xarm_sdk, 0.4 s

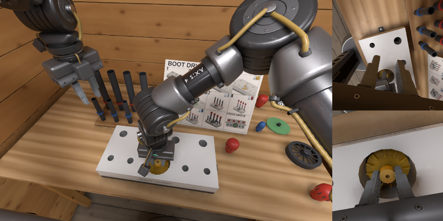R 348 73 67, 0 0 -100, -4 100 0, 26. L 411 270 307, 0 0 -100, 88 -47 0, 28. Base. Camera 129 12 578, 68 10 -73, 14 -99 0
right.set_servo_cartesian([348.2, 73.2, 67.1, 179.8, 0.3, -177.7])
right.set_gripper_position(198)
left.set_servo_cartesian([410.8, 270.1, 306.8, 179.8, -0.2, 61.8])
left.set_gripper_position(220)
base.move(0.0, 0.0, 0.0)

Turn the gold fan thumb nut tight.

right.set_servo_cartesian([348.4, 73.5, 67.0, 179.9, 0.3, -230.5])
right.set_gripper_position(148)
left.set_servo_cartesian([410.9, 269.7, 306.9, 179.8, -0.2, 61.8])
base.move(0.1, 0.0, 0.0)
